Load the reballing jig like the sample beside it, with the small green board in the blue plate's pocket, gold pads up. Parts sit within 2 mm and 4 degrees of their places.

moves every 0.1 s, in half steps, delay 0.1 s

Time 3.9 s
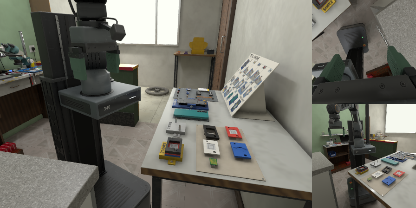C521 R463529372500600500444500417094e436455448

hold
B505500500
B519500500
B534500500
B541500500
B537500500
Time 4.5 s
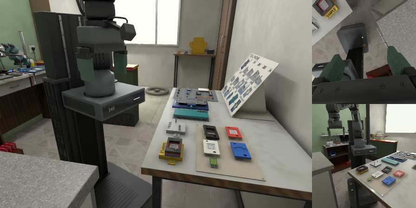C521 R473529365500600500444500417094e445455441

B523500500
hold
hold
hold
hold
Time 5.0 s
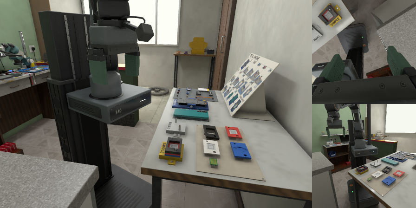C521 R477529362500600500444500417094e450455438

hold
hold
hold
hold
R511502502500502500468
R528506508500506500500
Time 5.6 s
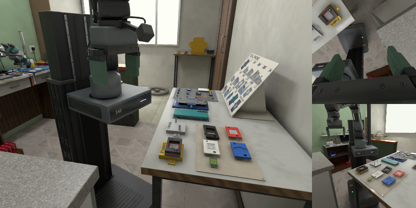C521 R478529362500600500444500417094e450455438

R553514514500514500500
R575520517500522500500
R594524521500528500500
R601526525500530500500
R604530526499532498500
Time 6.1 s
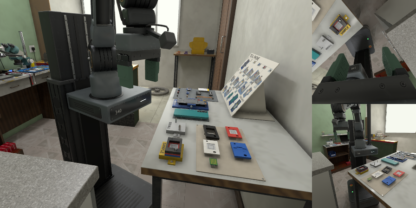C521 R496533366499600500430500428065e457457436

R606532526499532498500
R606534526499532498500
R606534526499532498500
R605536524499534498500
R603540524502534499500
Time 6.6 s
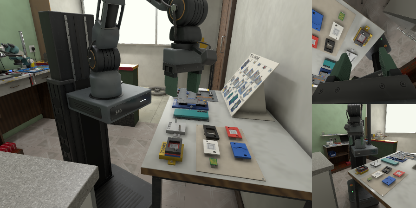C521 R523542373500600500412500452062e471463431

R601544525502532499500
R599546524499532498500
R598550522499532498500
R598554522499532498500
R594560521499532498500
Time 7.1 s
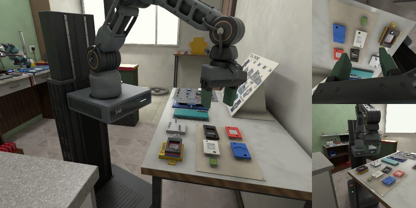C521 R550554380500600500402500480062e488475427

R589566521499532498500
R580576517500532500500
R570584514500532500500
R553586512499528498500
R536582507499522498500
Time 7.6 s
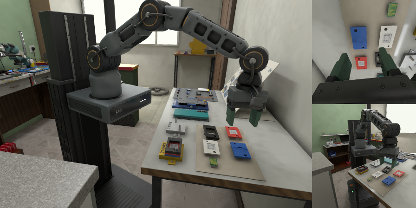C521 R571573385499600500400499509062e503495425

R518562502499514498500
R506540500
R502518499499502498500
hold
R499500498
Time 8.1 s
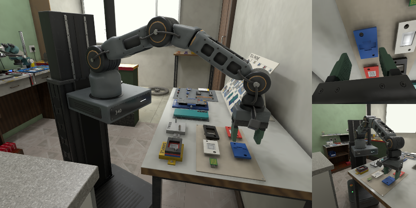C521 R575586386500600500402500518062e506502424

hold
hold
hold
R496504499
R491508497
R488520496
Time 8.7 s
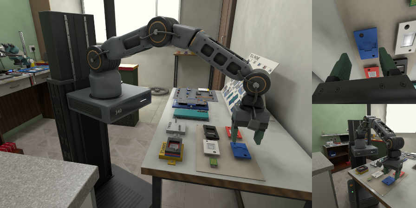C521 R574586386500600500402500518062e506502424

R488530496
R491536497503500501500
R497530497
R499522498
R500514500
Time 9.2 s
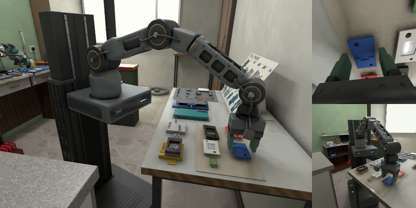C521 R572593385500600501402499518062e507505422

R500508500
hold
hold
R501498502500500500484
hold
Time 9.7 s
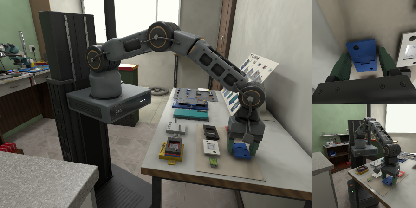C521 R572595385500600501402500518062e507506422

R500500500
hold
hold
hold
hold
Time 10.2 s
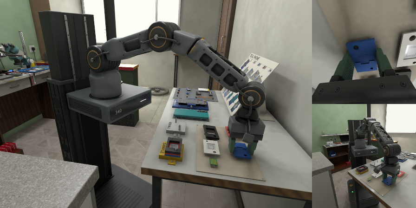C521 R572595385500600501402500518050e507506422

hold
R500490500
R497476503
R489456510
R475444519
R455448536
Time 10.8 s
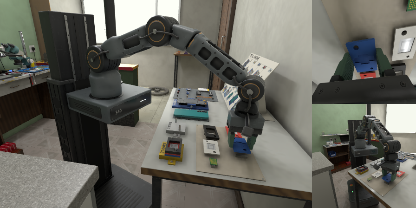C521 R569587387500600501402500518050e504497424

R435460551500502500500
R423476560
R420488563
R419498565
R419500565
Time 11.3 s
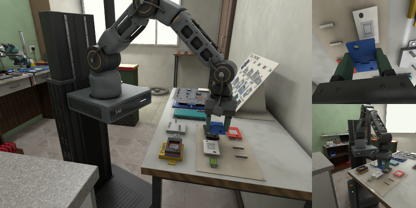C521 R550581402500600500402500519050e493476433

R418500563
R422502562
R429506558
R438508548
R458510533
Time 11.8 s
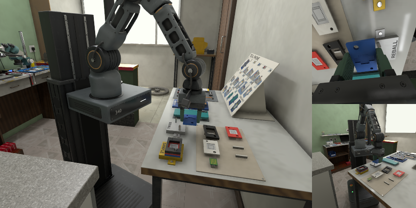C521 R530582418500600500402500519050e483465440

R477510518500502500500
R490508508
hold
hold
hold
R497500505500498500500
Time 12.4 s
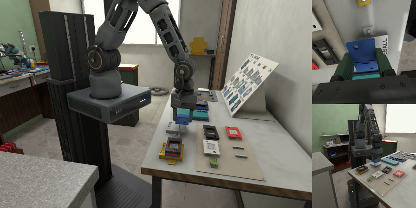C521 R527584420500600500402500520050e482465441

R491500511
R486504520500498500500
R482510523500498500500
R485514518
R492512509
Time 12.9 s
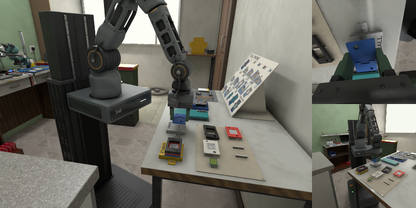C521 R524585424500600500402500518050e482464443

R497508503
hold
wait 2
R502502499
R502506499
R500510500
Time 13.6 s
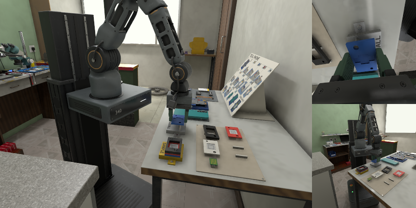C521 R523587425500600500402500518050e483465442

R500512500
R500512500
R500510500
R500510500
R500510500
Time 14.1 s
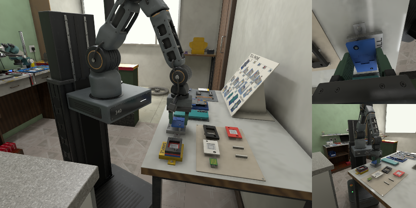C521 R523590425500600500402500518050e485466441

R500512500
R500512500
R500510500
R500510500
R500508500500500500510
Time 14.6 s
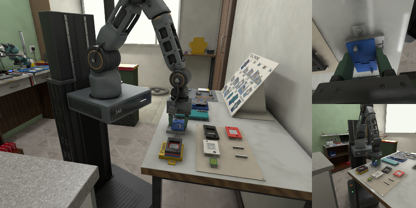C521 R523593425500600500402500518050e487468441

hold
hold
hold
hold
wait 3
R500488500
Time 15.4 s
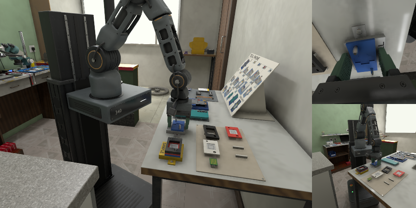C521 R523593425500600500402500518060e487468440

R499474498500500500474
R504458488
R511452471
R523458442
R531472418
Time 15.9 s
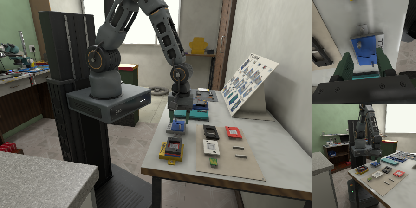C521 R525585421500600500402500518042e482465440

R536486401
R539494396
R539498396
R540500398
R540504398
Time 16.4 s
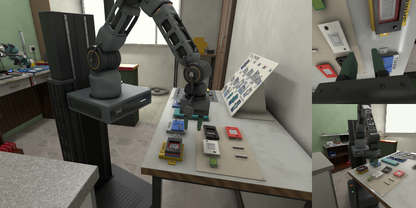C521 R535582395500600501402500518034e486473428

R540508398
R536516408
R529524423
R519528451
R509526478
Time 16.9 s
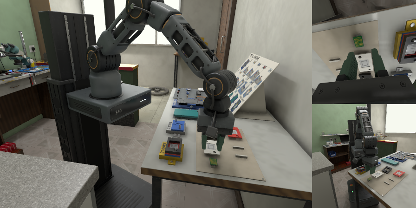C521 R544586371500600501402500518034e492488416

R504516494
hold
hold
hold
R501506502
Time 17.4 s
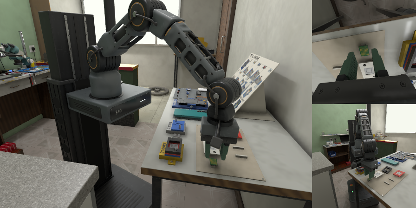C521 R545588370500600500402500518034e493490415

R500514500
R498524501
R500526500
R500524500
R500516500
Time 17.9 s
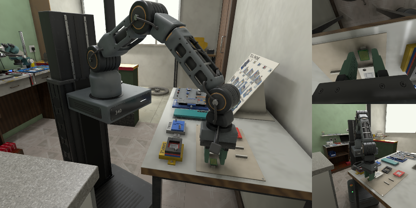C521 R545594370500600500402500518034e494493414

R500508500
R500502500
hold
hold
R500500500498500501486
hold
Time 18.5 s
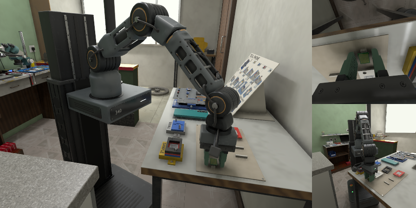C521 R545595370500600500402500518034e494493414

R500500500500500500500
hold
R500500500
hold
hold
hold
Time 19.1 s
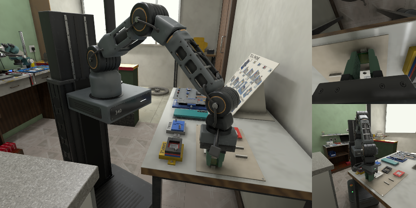C521 R545595370500600500402500518021e494493414

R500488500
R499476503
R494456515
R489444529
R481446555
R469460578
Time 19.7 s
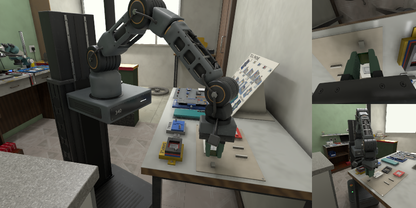C521 R543585374500600500402500518022e491483420

R464476592
R463488597
R463496597
R463500597
R463502597
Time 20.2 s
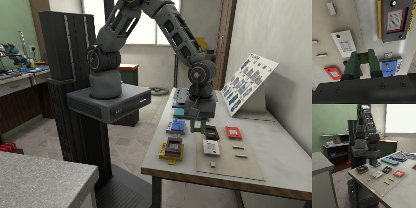C521 R534581398500600499402500518021e484469433

R463506597
R464512592
R467518583
R477528558
R488536534
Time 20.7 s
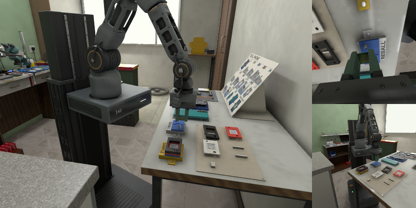C521 R524584422500600499402500518021e481464443

R496536514
R499528504
R500514500
hold
hold
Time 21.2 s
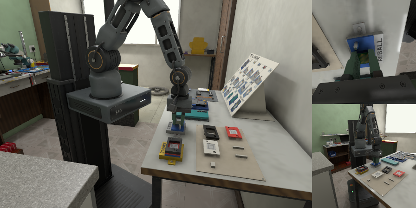C521 R523590425500600500402500518021e485466442

hold
R500504500
R500508500
R500510500
R502506499
R499504498
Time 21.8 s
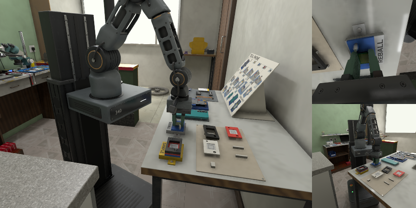C521 R523592425500600500402500518021e486467441

hold
R500502500
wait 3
R500502500500500500510
hold
hold
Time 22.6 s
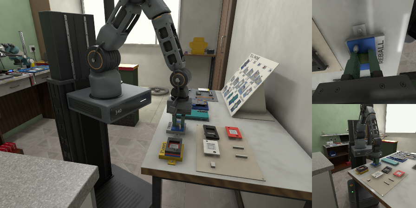C521 R523592425500600500402500518021e486468441

hold
hold
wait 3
R498492501
R500480500500500500531
R514464497
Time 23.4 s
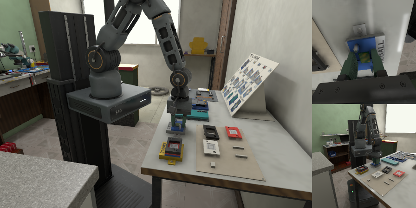C521 R523591425500600500402500518031e485466441

R532456494
R560462490
R584474486
R598486484
R602494483
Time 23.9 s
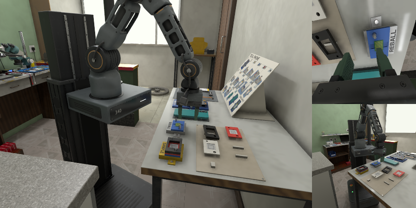C521 R538582422500600500402500518060e488468442

R602498483
R599500481
R599504481
R600510483
R588518485
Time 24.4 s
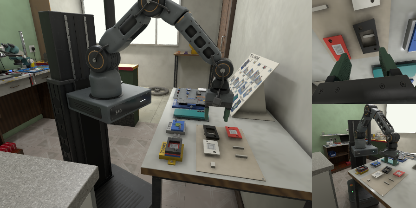C521 R564582418499600500402499518062e502483440

R570526489
R544526492
R521524495
R506514498
hold
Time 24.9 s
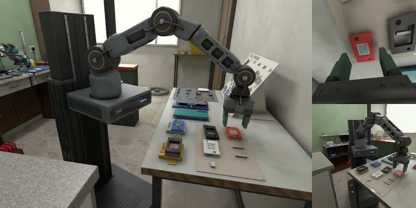C521 R578588416499600500402499518062e509494438

hold
hold
R500506500
R500514500
R500522500
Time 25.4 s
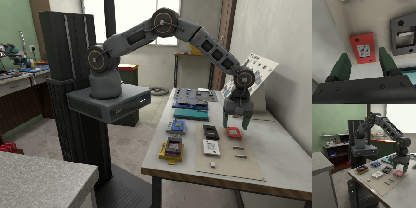C521 R578590416500600500402500518062e509495438

R500524500
R500522500
R500516500
R500508500
hold
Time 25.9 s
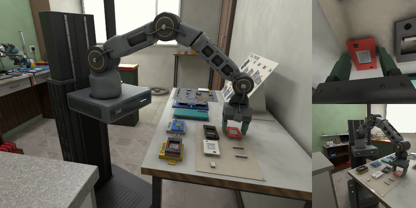C521 R578595416500600500402500518062e510498438

R500500500
R500500500500500500484
hold
hold
hold
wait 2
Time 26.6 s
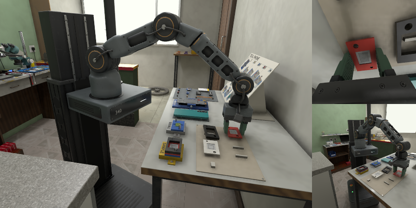C521 R578595416500600500402500518050e511498438

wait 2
R500490500
R498476501
R486458503
R470446504
R444446508
R418460515
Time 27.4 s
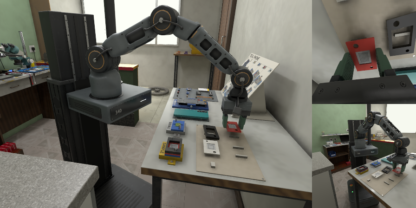C521 R573585417500600500402500518050e505487439

R405476517
R400488517
R398498517
R398500517
R398502517
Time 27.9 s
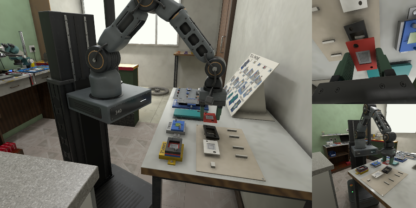C521 R548581421500600500402500518050e490470442

R400506517
R410514515
R427518514
R454520507
R478518503
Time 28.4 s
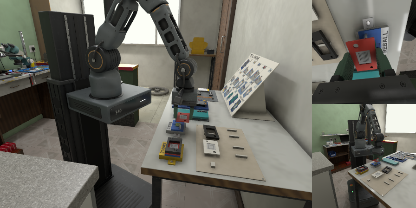C521 R525584425500600500402500518050e481464443

R492512501
R498504501
hold
hold
R500500500
R500504500
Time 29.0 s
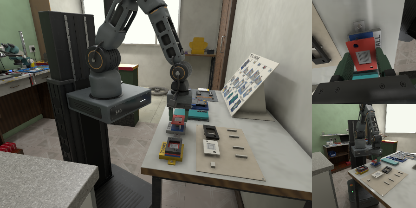C521 R523586425500600500402500518050e482464443

R500508500
R502512499
R500512500
R500512500
R500510500
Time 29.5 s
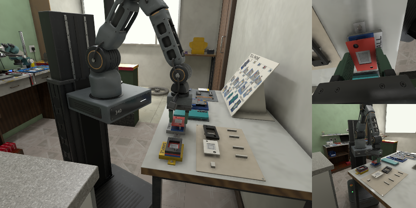C521 R523589425500600500402500518050e484466442

R500510500
R500512500
R500512500
R500510500500500500510
R500506500
